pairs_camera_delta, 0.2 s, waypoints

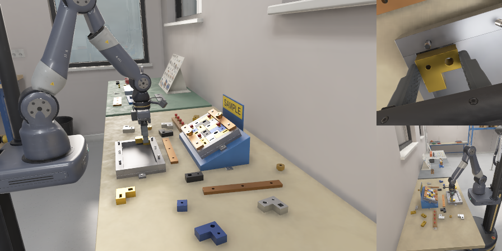R -175 46 1132, 3 94 33, 25 31 -92, 55. Base. Camera 457, -3 -95 -32

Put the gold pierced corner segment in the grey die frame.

position x=+1 y=+7 z=+4 grip=-10 | base forward=+0 left=+0 turn_left=+0.0
